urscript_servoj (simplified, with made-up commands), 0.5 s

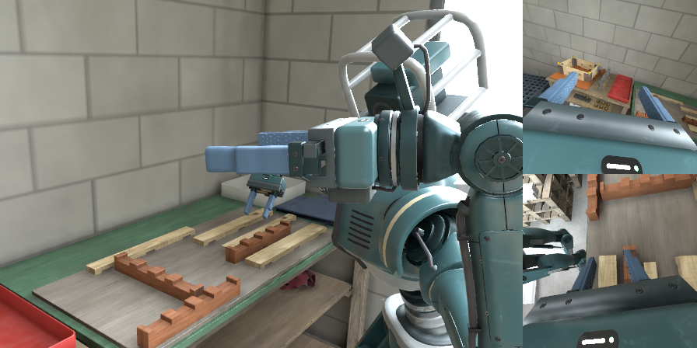R joints -34 50 60 111 -75 100 -61, 286 -450 165, 36 58 -73, 85 -53 0, 51. L joints 30 71 43 107 -79 83 -6, 371 440 547, 90 -43 -12, -44 -90 -5, 110. Torso joints 375. Base. Camera 399 865 637, -9 -96 -26, -100 8 4
right: servoj([-0.5886, 0.8710, 1.0530, 1.9332, -1.3056, 1.7375, -1.0632])
right: rq_move(138)
left: servoj([0.5316, 1.2342, 0.7533, 1.8607, -1.3732, 1.4445, -0.1048])
left: rq_move(0)
set_torso([0.375])
set_base([0.000, 0.000, 0.0000])

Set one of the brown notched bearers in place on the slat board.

right: servoj([-0.6318, 0.8739, 1.0647, 1.6784, -1.4826, 1.7281, -1.2526])
set_base([0.000, 0.000, -0.0003])
